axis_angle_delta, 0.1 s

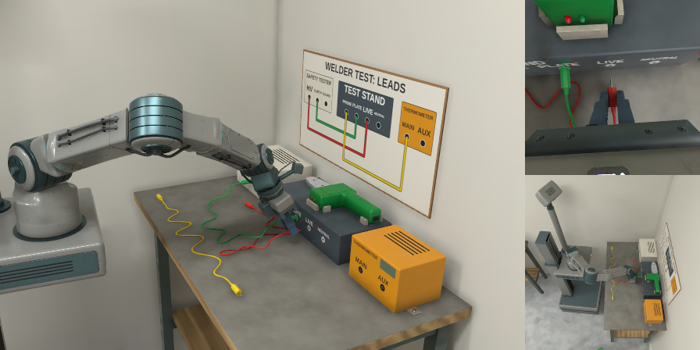R 639 -115 848, 44 -3 -90, 8 -99 8, 13. Base. Camera 114 -1236 1482, 34 87 -36, 93 -36 1

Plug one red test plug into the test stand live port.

position: 0.5 0.0 0.1; gripper: 0.0
base: 0.0 0.0 0.0
